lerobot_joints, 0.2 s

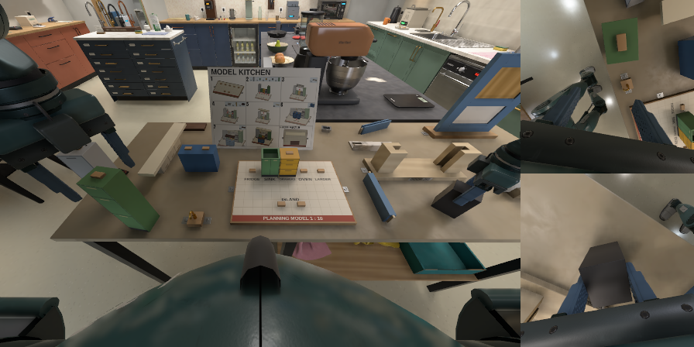R joints 112 83 -122 80 95 -80 134, 401 -572 68, 1 1 -100, -67 74 0, 52. L joints 103 69 -71 130 114 -111 -56, 306 267 251, 0 1 -100, 85 -52 0, 78. Torso joints 448. Base. Head 0 47. Camera 109 0 466, 68 0 -73, 0 -100 0
{"right_j1.pos": 112.3, "right_j2.pos": 82.9, "right_j3.pos": -122.3, "right_j4.pos": 80.4, "right_j5.pos": 94.7, "right_j6.pos": -80.0, "right_j7.pos": 134.1, "right_grip.pos": 47, "left_j1.pos": 102.7, "left_j2.pos": 69.1, "left_j3.pos": -71.0, "left_j4.pos": 129.7, "left_j5.pos": 113.8, "left_j6.pos": -110.6, "left_j7.pos": -55.8, "left_grip.pos": 71, "t1.pos": 448.4, "forward.pos": 0.0, "left.pos": 0.0, "turn_left.pos": 0.0, "pan.pos": 0.0, "tilt.pos": 46.9}

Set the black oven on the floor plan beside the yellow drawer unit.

{"right_j1.pos": 112.5, "right_j2.pos": 83.0, "right_j3.pos": -122.1, "right_j4.pos": 80.5, "right_j5.pos": 94.6, "right_j6.pos": -80.4, "right_j7.pos": 134.2, "right_grip.pos": 38, "left_j1.pos": 102.7, "left_j2.pos": 69.1, "left_j3.pos": -71.0, "left_j4.pos": 129.7, "left_j5.pos": 113.8, "left_j6.pos": -110.6, "left_j7.pos": -55.8, "left_grip.pos": 71, "t1.pos": 448.4, "forward.pos": 0.0, "left.pos": 0.2, "turn_left.pos": 0.0, "pan.pos": 0.0, "tilt.pos": 46.9}
